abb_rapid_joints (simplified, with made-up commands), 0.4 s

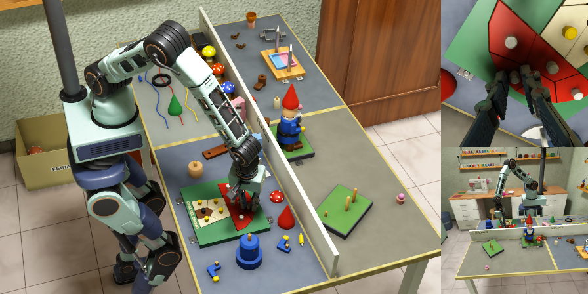R joints 62 45 12 106 3 34 -110, 355 -338 42, 11 15 -98, -82 58 0, 21. Torso joints 390. Base. Camera -72 -1471 1441, 21 69 -69, 95 -30 -2
MoveAbsJ [61.6,44.6,12.0,105.6,3.2,33.9,-110.2], v10, fine, tool0;
g_MoveTo 20.9;
Set_torso [390.1];
Set_base [0.0,0.0,0.0];

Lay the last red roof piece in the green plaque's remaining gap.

MoveAbsJ [61.9,43.1,12.2,105.7,3.2,35.1,-110.1], v30, fine, tool0;
Set_base [-0.2,-0.1,0.0];
